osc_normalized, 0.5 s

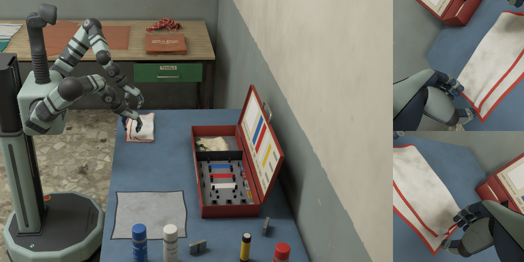R 439 -119 59, -4 2 -100, 99 11 -4, 36, tips 12 15 104, 18 64 105, 3 64 106, -11 64 102. L 442 94 59, -2 0 -100, -99 17 2, 35, tips 12 -16 104, 18 -63 106, 3 -63 105, -10 -64 102. Base. Camera 546 -1924 1132, 9 85 -52, 100 -9 3

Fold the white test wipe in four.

[0.008, -0.065, 0.107, -0.013, -0.020, -0.012, -0.30, -0.001, -0.047, 0.001, 0.000, 0.052, 0.000, 0.000, 0.053, 0.000, 0.000, 0.053, 0.000, 0.039, 0.009, 0.041, -0.003, 0.000, -0.282, -0.16, 0.001, 0.038, 0.000, 0.000, -0.038, 0.000, 0.000, -0.038, 0.000, 0.000, -0.031, 0.000, 0.000, 0.000, 0.000]
